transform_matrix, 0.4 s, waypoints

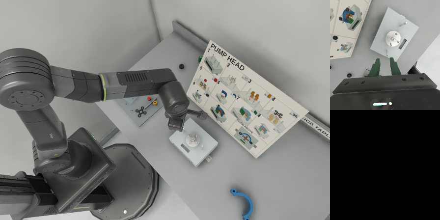R 490 -247 152, 0 0 -100, -84 -54 0, 28. Camera 347 -483 941, 16 37 -91, 72 -68 -15
matrix: 0.540 -0.842 0.003 0.490 -0.842 -0.540 -0.004 -0.247 0.005 0.000 -1.000 0.152; gripper: 0.028

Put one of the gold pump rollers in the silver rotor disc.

matrix: 0.138 -0.990 0.001 0.497 -0.990 -0.138 -0.002 -0.093 0.002 0.000 -1.000 0.093; gripper: 0.031
